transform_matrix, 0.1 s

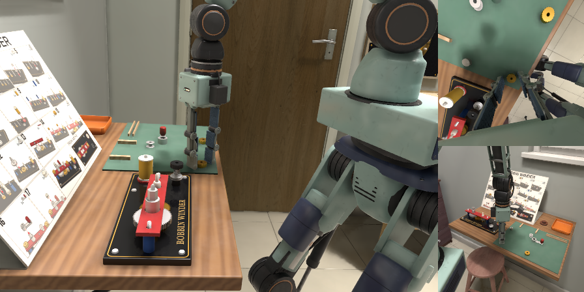R 355 -171 831, 0 0 -100, -96 -26 0, 39. Base. Camera 689 492 1137, -46 -81 -35, -88 47 7
matrix: 0.265 -0.964 0.001 0.355 -0.964 -0.265 0.004 -0.171 -0.004 -0.002 -1.000 0.831; gripper: 0.039
base: 0.000 0.000 0.000

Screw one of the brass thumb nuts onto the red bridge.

matrix: 0.262 -0.965 0.002 0.355 -0.965 -0.262 0.004 -0.171 -0.003 -0.003 -1.000 0.829
